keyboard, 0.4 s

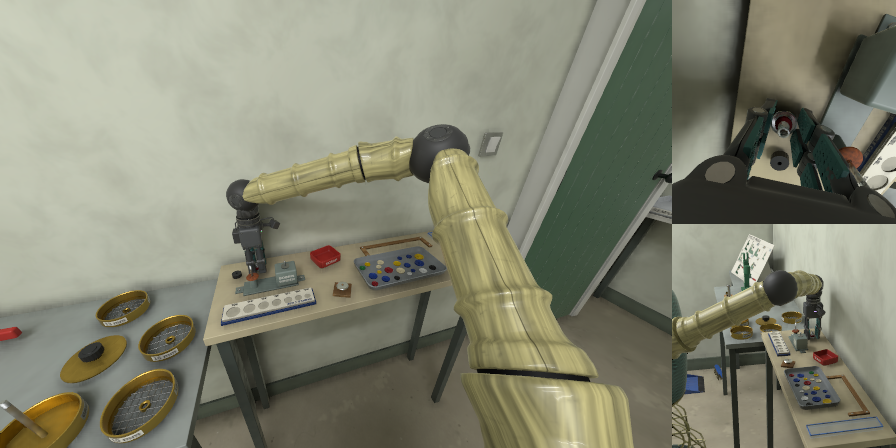R -249 438 573, -1 100 1, 28 1 -96, 30. Camera 464, 0 46 89, 100 0 0

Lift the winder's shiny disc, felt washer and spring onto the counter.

> a1 f6 x8
